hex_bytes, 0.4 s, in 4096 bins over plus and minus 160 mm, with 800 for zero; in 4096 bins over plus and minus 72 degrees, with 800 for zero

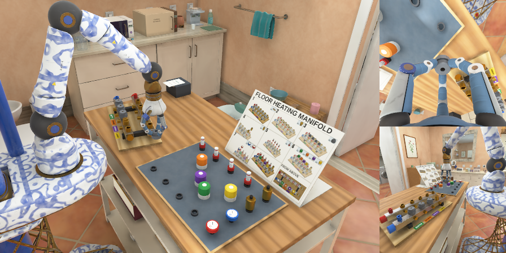R -130 648 1024, 1 100 0, -72 0 69, 26, tips 0 -20 146, 18 10 146, -20 11 146. Base. Camera 801, 1 52 85, 100 -1 0

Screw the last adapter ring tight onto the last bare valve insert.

766C797B27F78085CAEB6800800800800800800800800800800800800
